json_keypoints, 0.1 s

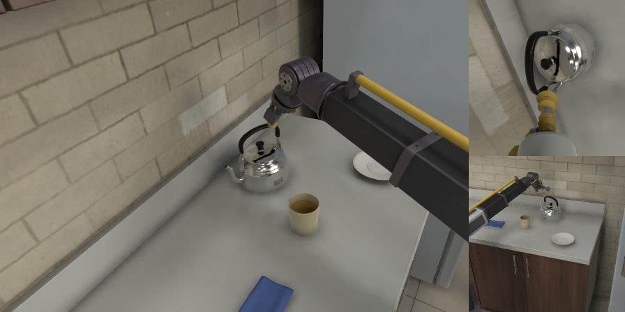R 380 -787 1115, 22 -53 -82, -51 66 -56, 40. Camera 535 -63 1540, -5 -82 -57, -98 16 -14
{"arm": {"points": [354.0, -723.7, 1213.3, 395.4, -807.0, 1131.8, 364.9, -767.7, 1098.2]}}

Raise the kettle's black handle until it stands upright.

{"arm": {"points": [351.0, -716.4, 1241.2, 392.3, -799.6, 1159.7, 361.9, -760.3, 1126.1]}}
